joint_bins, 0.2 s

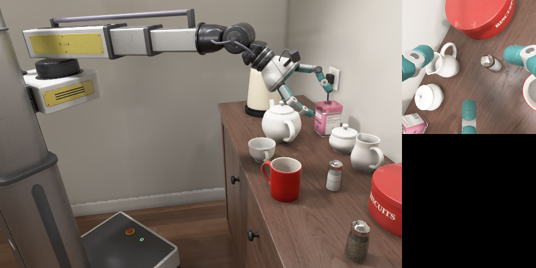R joints 74 113 124 0 -41 158, 286 -831 1087, 21 -73 -65, -52 48 -70, 80, tips 0 -48 146, 41 24 147, -41 24 147. Torso joints 767. Camera -417 -1090 1348, 67 61 -42, 65 -76 -8

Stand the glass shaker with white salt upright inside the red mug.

128 128 128 128 128 128 143 128 128 128 128 128 128 128 128 128 112
